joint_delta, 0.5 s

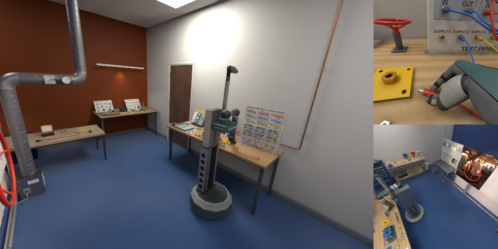R joints -96 87 105 -62 52, -27 470 803, -51 32 -80, 55 84 -2, 3, tips 15 33 124, 16 58 125, 6 44 71. Torso joints 855. Base. Camera 903 -1590 1711, -64 71 -28, 73 68 5

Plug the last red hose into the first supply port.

R500456544500500497t501508497i501493497m500500494 B500500500
